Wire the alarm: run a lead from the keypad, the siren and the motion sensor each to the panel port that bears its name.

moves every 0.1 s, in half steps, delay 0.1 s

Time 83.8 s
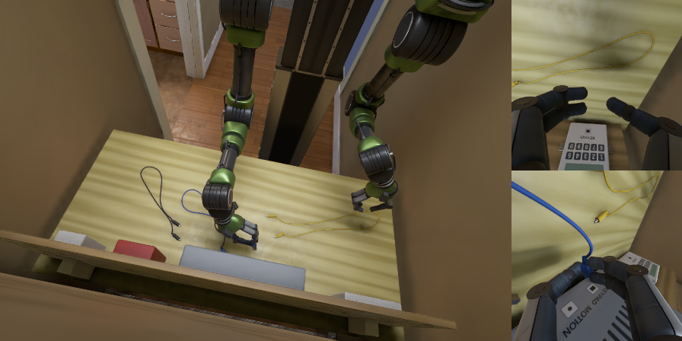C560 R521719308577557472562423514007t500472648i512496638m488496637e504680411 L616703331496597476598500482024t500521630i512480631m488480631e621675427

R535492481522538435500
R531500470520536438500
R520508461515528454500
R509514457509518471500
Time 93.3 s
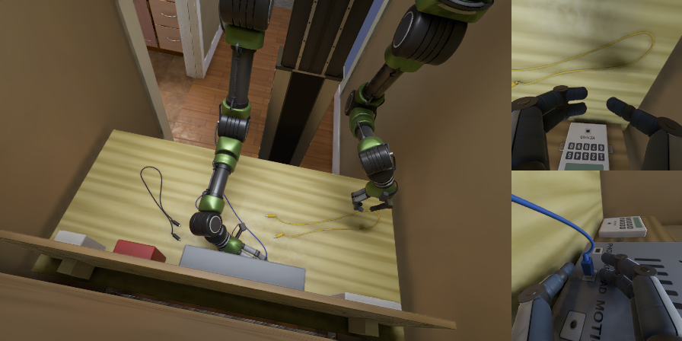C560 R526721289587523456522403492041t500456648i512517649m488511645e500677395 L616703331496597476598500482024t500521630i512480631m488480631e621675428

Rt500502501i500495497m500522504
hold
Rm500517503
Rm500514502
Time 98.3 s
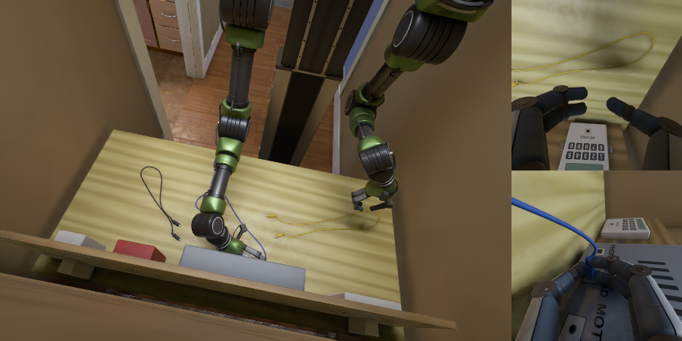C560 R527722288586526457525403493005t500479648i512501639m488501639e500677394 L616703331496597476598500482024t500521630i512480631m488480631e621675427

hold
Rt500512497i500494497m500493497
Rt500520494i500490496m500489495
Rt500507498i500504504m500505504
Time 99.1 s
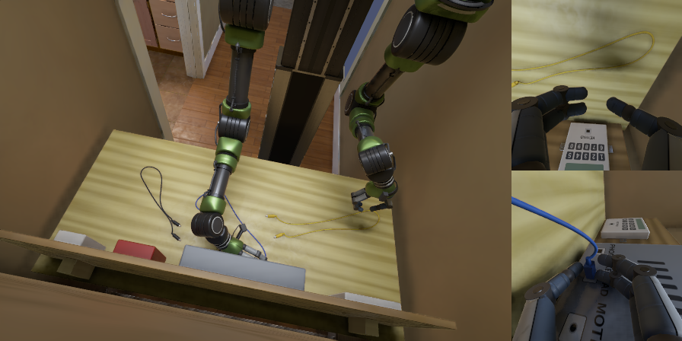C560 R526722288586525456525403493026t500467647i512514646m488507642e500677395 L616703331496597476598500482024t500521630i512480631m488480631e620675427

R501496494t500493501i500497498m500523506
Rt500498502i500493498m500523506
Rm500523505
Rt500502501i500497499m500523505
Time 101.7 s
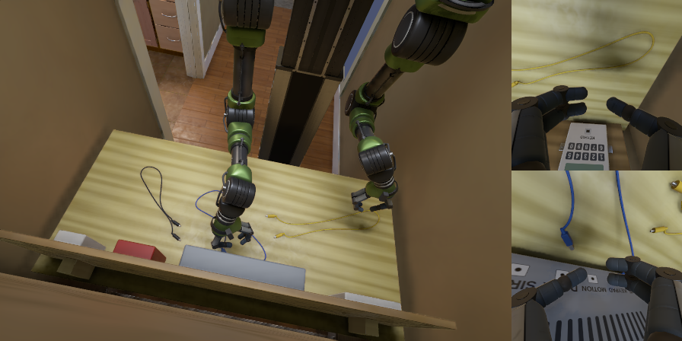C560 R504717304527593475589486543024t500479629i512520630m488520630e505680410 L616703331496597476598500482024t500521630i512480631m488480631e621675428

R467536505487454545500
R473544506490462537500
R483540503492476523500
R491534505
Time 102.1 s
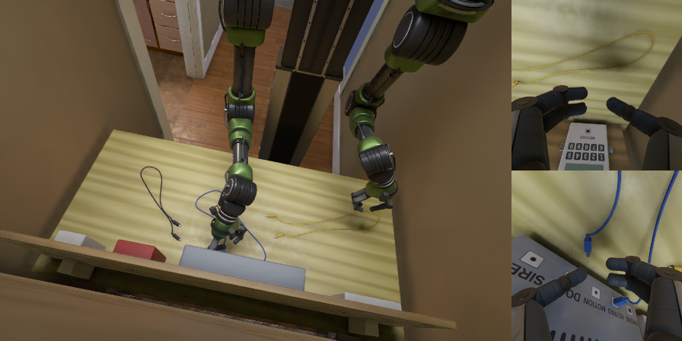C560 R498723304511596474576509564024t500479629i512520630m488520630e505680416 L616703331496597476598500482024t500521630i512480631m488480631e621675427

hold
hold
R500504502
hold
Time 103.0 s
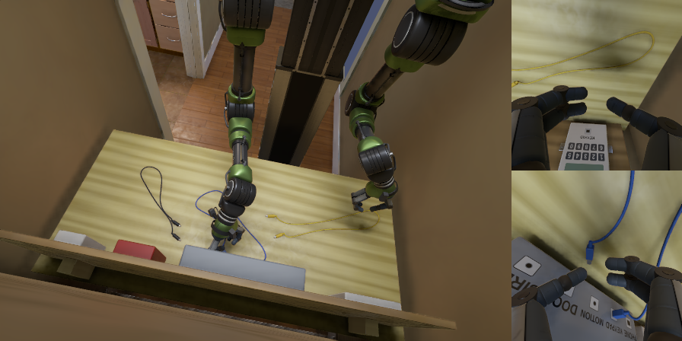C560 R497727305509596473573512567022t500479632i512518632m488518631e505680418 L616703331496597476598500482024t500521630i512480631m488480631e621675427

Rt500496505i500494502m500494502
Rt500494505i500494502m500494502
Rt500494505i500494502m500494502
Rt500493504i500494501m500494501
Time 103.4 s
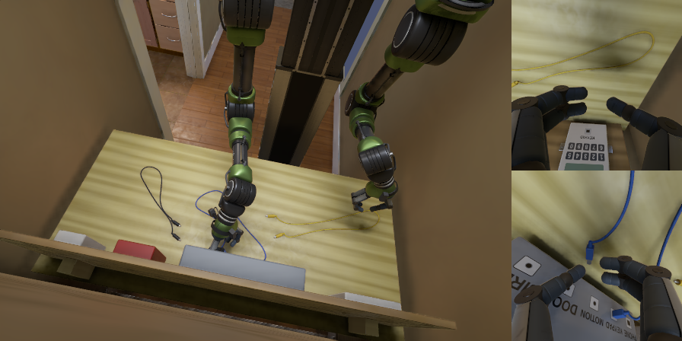C560 R497727305509596473573512567020t500476638i512512634m488513634e505680418 L616703331496597476598500482024t500521630i512480631m488480631e621675427

Rt500493504i500494501m500494501
Rt500493504i500494501m500494501
Rt500493503i500494501m500494501
Rt500494503i500494501m500494501
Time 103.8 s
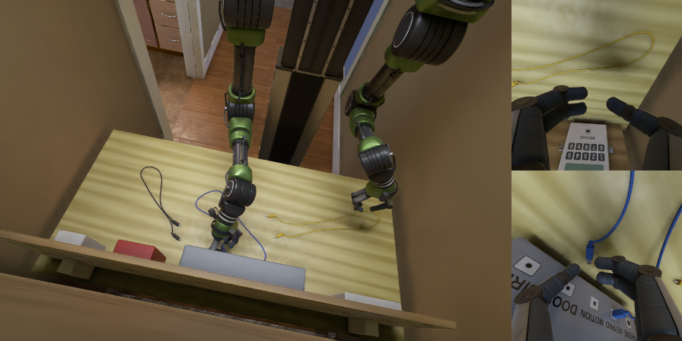C560 R498727305509596473573512567022t500466643i512505636m488505636e505680418 L616703331496597476598500482024t500521630i512480631m488480631e621675427

Ri500494501m500494501
Ri500494501m500494501
Rt500499500i500497501m500496501
Ri500500502m500499502
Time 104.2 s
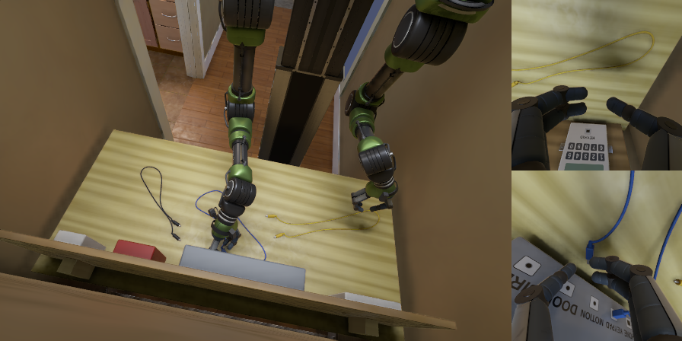C560 R498727305509596473573512567020t500461646i512498637m488499637e505680418 L616703331496597476598500482024t500521630i512480631m488480631e621675427

R502504502500506500500i500502503m500501503
R502512502500514500500i500502503m500502503
R504528503500526500500i500502503m500502503
R504542501500534500500
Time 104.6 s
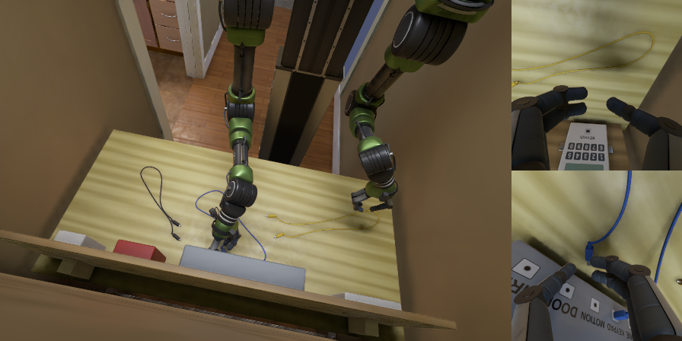C560 R498728305508596473576512564022t500461645i512500641m488500641e505680418 L616703331496597476598500482024t500521630i512480631m488480631e621675427

R504546501500530500500
R502540500
R500530502
R500520502
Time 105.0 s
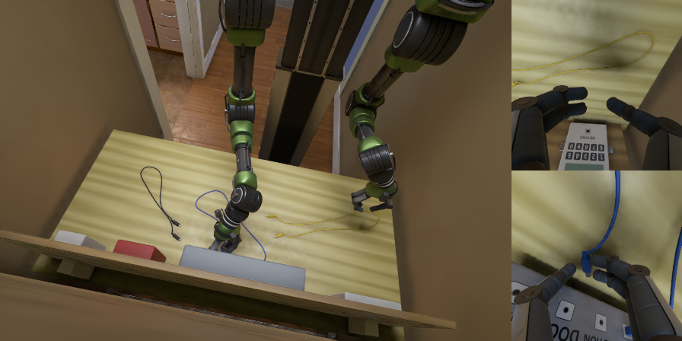C560 R498734304504596472584512552023t500461645i512501642m488501642e505680416 L616703331496597476598500482024t500521630i512480631m488480631e621675427

hold
hold
hold
Ri500501501
Ri500502501
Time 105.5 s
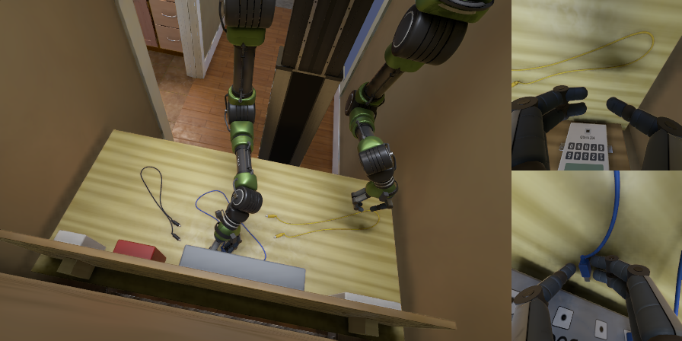C560 R498736305503596472585512551022t500461645i512500641m488501642e505680415 L616703331496597476598500482024t500521630i512480631m488480631e621675427

Ri500503502
hold
R499500504i500504503
R497496506
R497498506i500505504
R499502506
R499504504i500504502
hold
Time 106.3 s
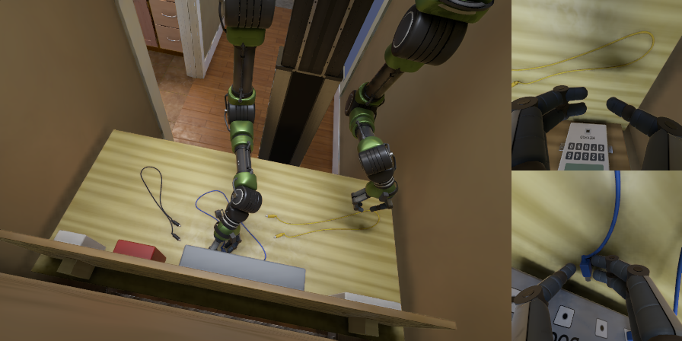C560 R498736305503596472585512551023t500461645i512501642m488501642e505680416 L616703331496597476598500482024t500521630i512480631m488480631e621675427

Ri500504501
Ri500504500
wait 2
Rt500510500i500501501m500496496
Rt500512501i500494496
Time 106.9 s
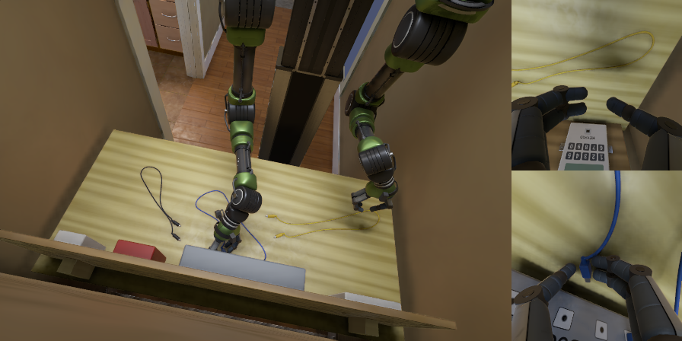C560 R498736305503596472585512551023t500461645i512502641m488501642e505680416 L616703331496597476598500482024t500521630i512480631m488480631e621675427

Rt500512500i500489493m500496496
Rt500512500i500489493
Rt500512500i500496498m500498499
Rt500512499i500500501m500498499
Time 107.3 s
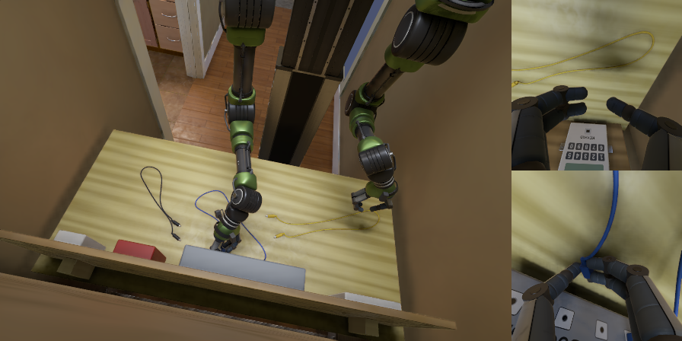C560 R498736305503596472585512551008t500470646i512495636m488497638e505680416 L616703331496597476598500482024t500521630i512480631m488480631e621675427

Ri500500501m500496498
Rt500511498m500495497
Rm500493496
Ri500498498m500492495
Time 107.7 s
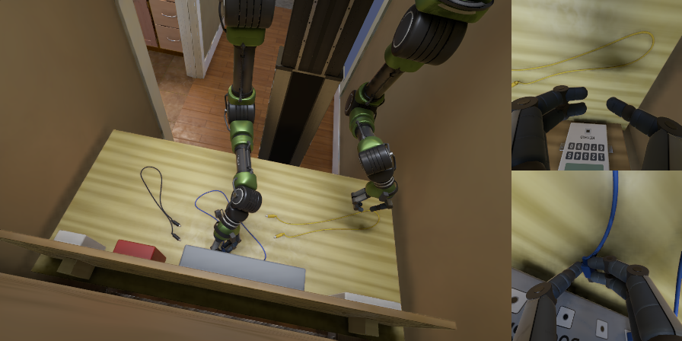C560 R497736305503596471585513551008t500473647i512497638m488498638e505680416 L616703331496597476598500482024t500521630i512480631m488480631e621675427

Ri500497497m500491494
hold
hold
R502496502
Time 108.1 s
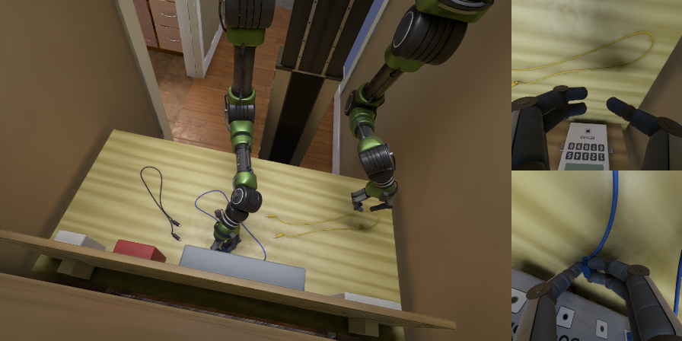C560 R498736305503596471585513551007t500472647i512497637m488497638e505680416 L616703331496597476598500482024t500521630i512480631m488480631e621675427

R502484502
R506464501
R514440498499502494500
R544428493499504480500
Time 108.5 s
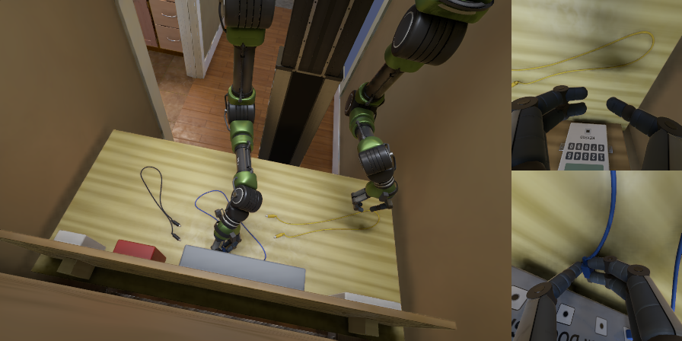C560 R498734305503596472585512551007t500473648i512497637m488497638e505680416 L616703331496597476598500482024t500521630i512480631m488480631e621675427

R577424486500508464500
R613430479500510449500
R637440475500514437500
R652448471499514431500
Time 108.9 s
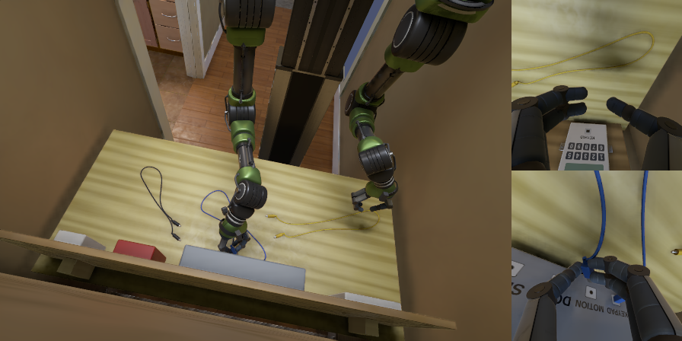C560 R508723303517594471588499548007t500473648i512497637m488497638e505680413 L616703331496597476598500482024t500521630i512480631m488480631e621675427

R658454472501516427500
R662460471503518426500
R664468471507522426500
R669476470511524427500
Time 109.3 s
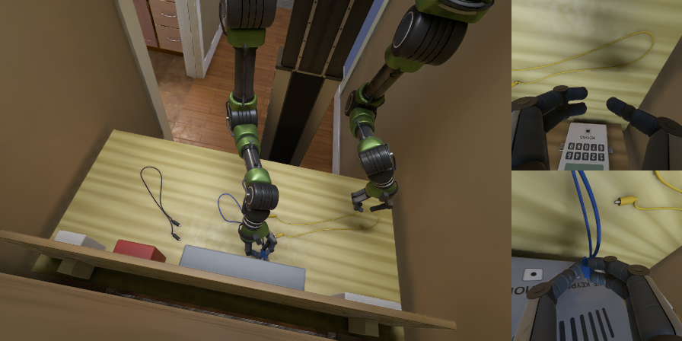C560 R533716298548582468585466541007t500473648i512497637m488497638e507679407 L616703331496597476598500482024t500521630i512480631m488480631e621675427

R669486470515526427500
R669496470521528428500
R669506470525528431500i500499500m500499500
R669514470529530432500i500498500
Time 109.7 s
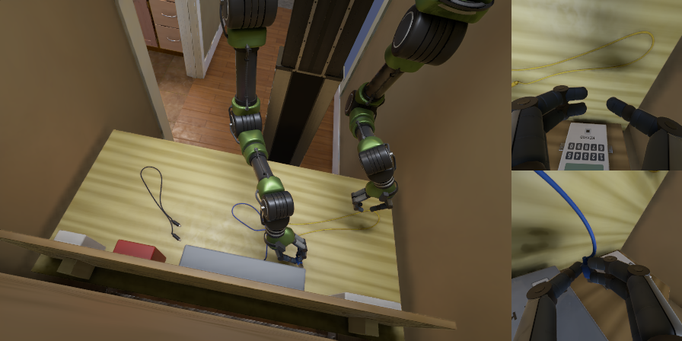C560 R557712293569563465572437529007t500473648i512497637m488497638e510678400 L616703331496597476598500482024t500521630i512480631m488480631e621675428

R669520470532530434500i500497500m500498499
R659524466532528436500i500494499m500495497
R646528460531526442500i500492497m500492495
R605530450523520455500i500491495m500490494
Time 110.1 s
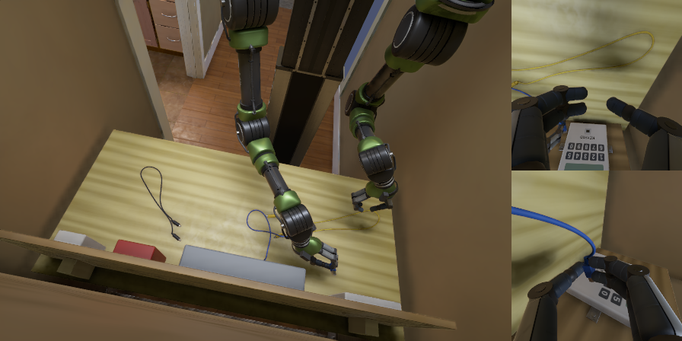C560 R587714287583538461544410504007t500474648i512498639m488499639e516675390 L616703331496597476598500482024t500521630i512480631m488480631e621675428

R563530443517514470500
R528524450
R508518461
R499510478
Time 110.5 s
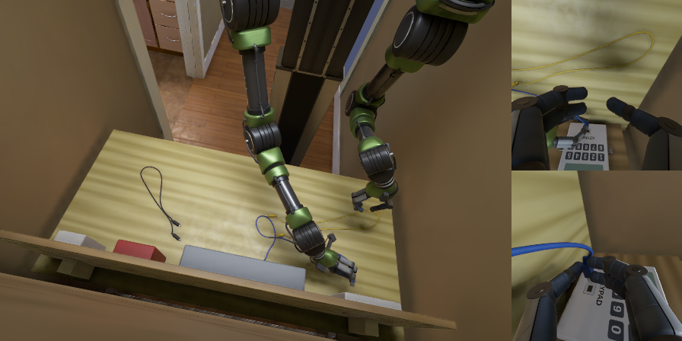C560 R601719279586526457524403491007t500473648i512496639m488497638e523669379 L616703331496597476598500482024t500521630i512480631m488480631e621675428

R497504491500502500500
hold
hold
hold
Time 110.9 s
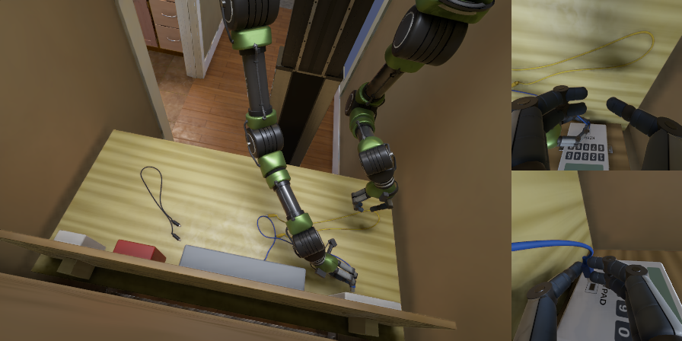C560 R601720276586525456524403490007t500473648i512496639m488497638e524668376 L616703331496597476598500482024t500521630i512480631m488480631e621675428

R499500496499502496500
R499502492497502493500
R499504484494502489500
R497506479494502489500
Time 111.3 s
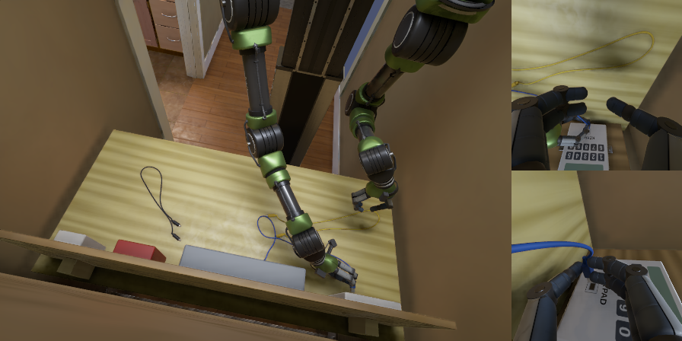C560 R601720275586524455522403491007t500473648i512496639m488497638e524667375 L616703331496597476598500482024t500521630i512480631m488480631e621675428

R497504481495502491500
R496502485
hold
hold
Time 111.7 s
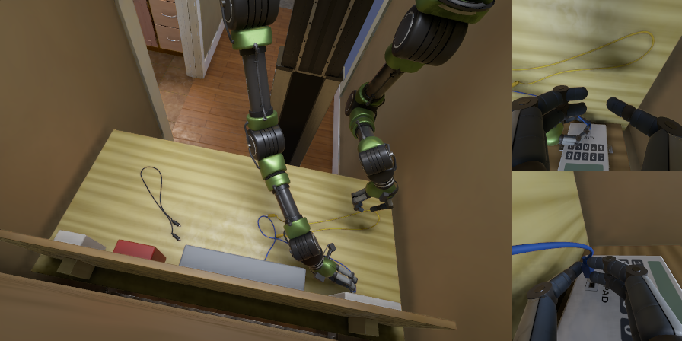C560 R601721272587518454517402493007t500473648i512496639m488497638e524666372 L616703331496597476598500482024t500521630i512480631m488480631e621675428

hold
hold
hold
hold
R498498502
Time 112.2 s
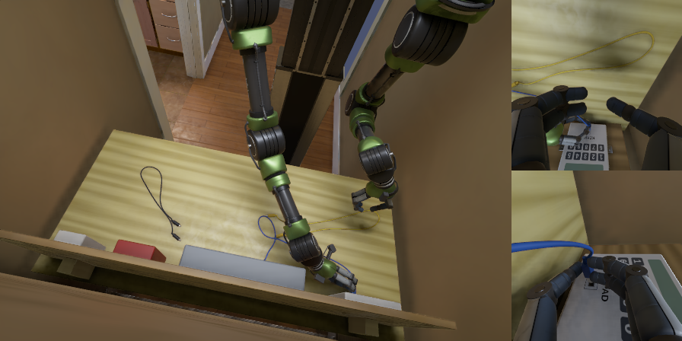C560 R601721272587518454517402493007t500473648i512496639m488497638e524665372 L616703331496597476598500482024t500521630i512480631m488480631e621675428

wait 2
R496498499
R497498495498500500500
R495498491
R496498489
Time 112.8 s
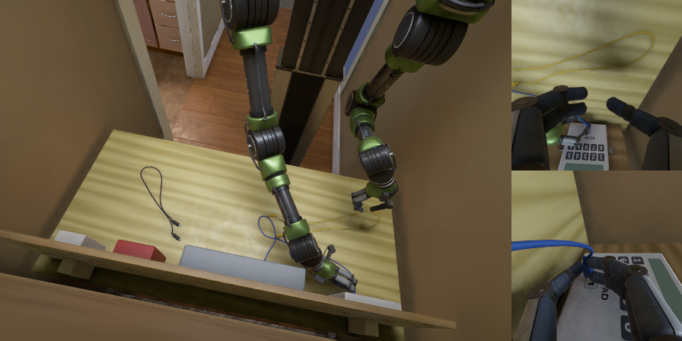C560 R601721271587518454517402494007t500473648i512496639m488497638e524665371 L616703331496597476598500482024t500521630i512480631m488480631e621675428

R496498489
R496496489
R498498490i500500498m500499499
hold
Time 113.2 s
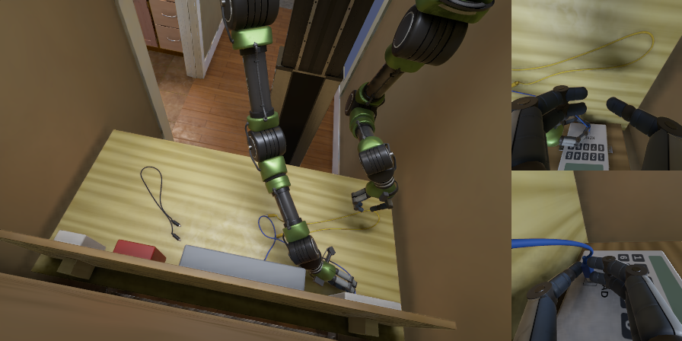C560 R600721269587518454517402494007t500473648i512496639m488497638e524664370 L616703331496597476598500482024t500521630i512480631m488480631e621675428

R497496491i500501498
Ri500499497m500496498
Ri500496496m500494497
Ri500493496m500491496
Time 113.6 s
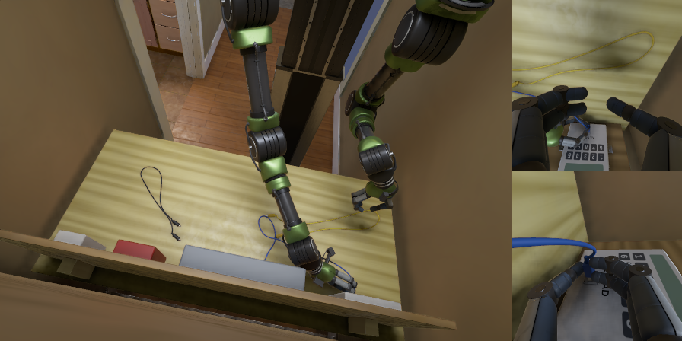C560 R600722269587518454517402494007t500475647i512499637m488498638e525663368 L616703331496597476598500482024t500521630i512480631m488480631e621675428

hold
hold
R499496494i500497501m500497499
R499498492i500496501m500496498
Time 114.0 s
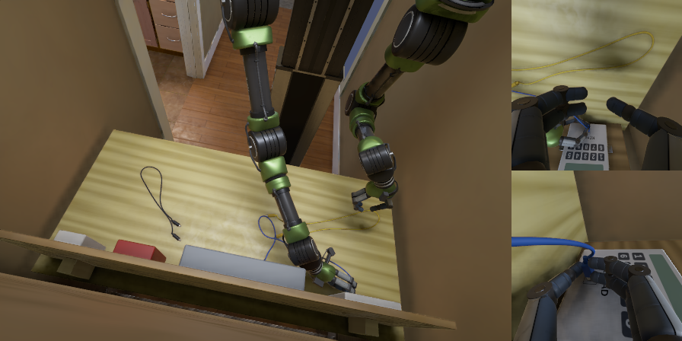C560 R600721269587518454517402494007t500474648i512497637m488497638e525663368 L616703331496597476598500482024t500521630i512480631m488480631e621675427

Ri500494501m500495497
Ri500493499m500494496
Ri500492497m500492495
Ri500492495m500491495
hold
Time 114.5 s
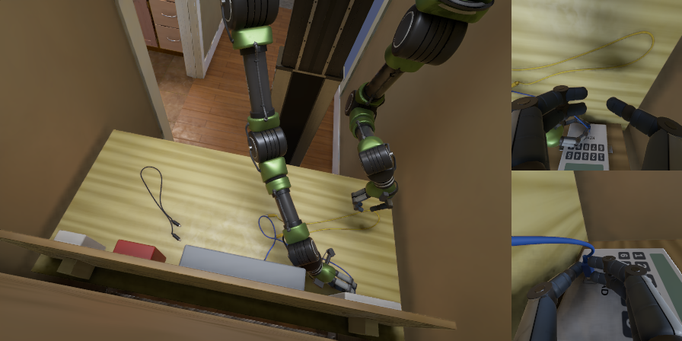C560 R600721268587518454517402494007t500473648i512497640m488497638e525663368 L616703331496597476598500482024t500521630i512480631m488480631e621675427

hold
Rt500523495i500500496m500498499
Rt500524495i500502497
Ri500503497m500497499
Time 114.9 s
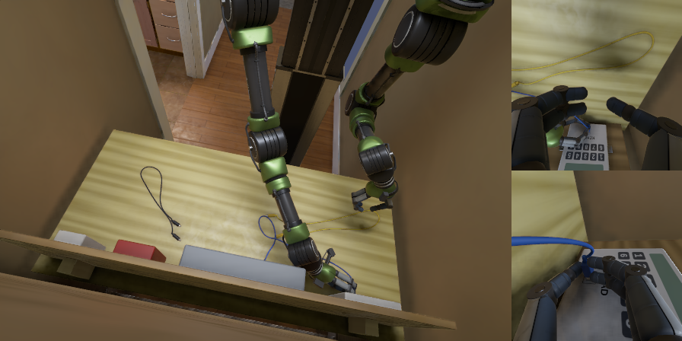C560 R600721268587518454517402494006t500474648i512497639m488497638e525663368 L616703331496597476598500482024t500521630i512480631m488480631e621675427

R501494496i500497495m500492497
Ri500490493m500487494
Ri500484492m500484492
hold
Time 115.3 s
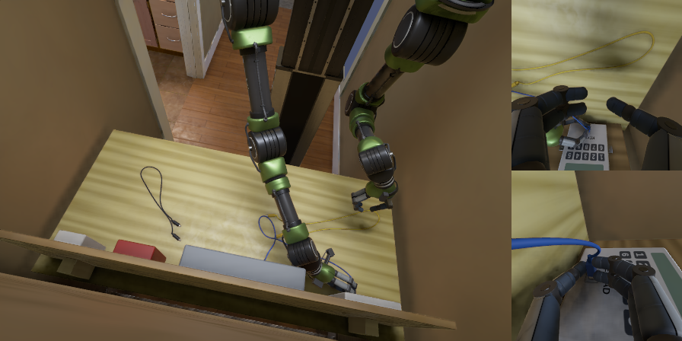C560 R599722268587518454517402493006t500479648i512502638m488501640e525663368 L616703331496597476598500482024t500521630i512480631m488480631e621675428

Ri500494499m500495497
Ri500491499m500493496
Ri500488497m500490493
Ri500486495m500486491
